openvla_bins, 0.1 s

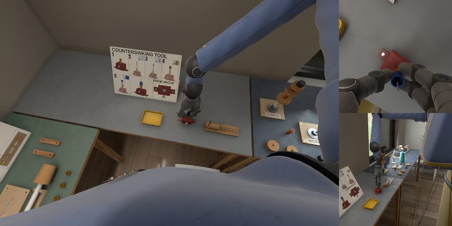R 106 7 926, 0 46 89, 93 -32 16, 8, tips 0 -17 176, 15 14 178, -15 13 178. Camera 915, 0 -46 -89

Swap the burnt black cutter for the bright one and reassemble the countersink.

128 128 128 128 111 95 0 128 128 128 128 128 128 128 128 128
